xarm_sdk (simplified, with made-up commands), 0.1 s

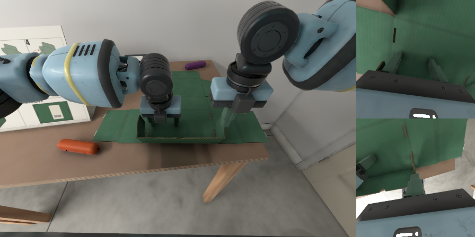R 445 -124 101, 0 0 -100, 1 -100 0, 0. L 508 53 16, 18 0 -98, 0 -100 0, 70. Base. Camera 213 1 372, 66 1 -75, 1 -100 0
right.set_servo_cartesian([444.8, -124.4, 101.2, -179.8, 0.2, 0.4])
right.set_gripper_position(0)
left.set_servo_cartesian([508.0, 52.7, 16.2, 180.0, -10.4, 0.1])
left.set_gripper_position(543)
base.move(0.0, 0.0, 0.0)

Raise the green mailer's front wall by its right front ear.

right.set_servo_cartesian([466.8, -125.1, 90.2, -179.9, 0.0, 0.3])
right.set_gripper_position(2)
left.set_servo_cartesian([508.1, 52.8, 0.4, 179.8, -9.8, 0.1])
left.set_gripper_position(544)
base.move(0.1, -0.1, 0.0)
